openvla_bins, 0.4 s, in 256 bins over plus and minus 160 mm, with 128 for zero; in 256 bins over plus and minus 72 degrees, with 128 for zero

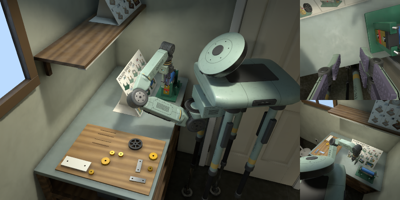R 94 -106 1604, -3 79 61, 51 -52 69, 34. Base. Camera 1082, 3 -79 -61

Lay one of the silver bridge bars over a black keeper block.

108 182 79 127 146 142 73 128 128 128
